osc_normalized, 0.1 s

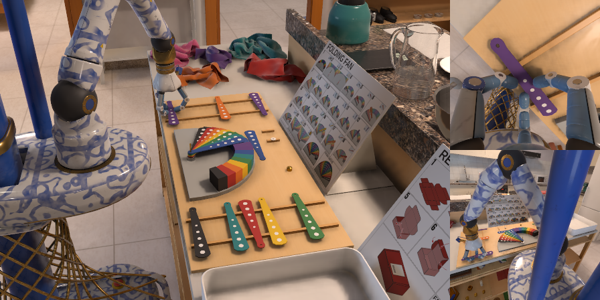R 316 322 817, 0 0 -100, 45 -90 0, 26, tips 0 -21 132, 20 12 133, -17 8 132. Base. Camera 216 -1170 1573, 16 84 -52, 98 -20 -2

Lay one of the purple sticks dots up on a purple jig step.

[0.007, -0.027, 0.066, -0.001, 0.000, 0.042, 0.85, 0.000, 0.000, 0.000, 0.000, 0.000, 0.000, 0.000, 0.000, 0.000, 0.000, 0.000, 0.000]
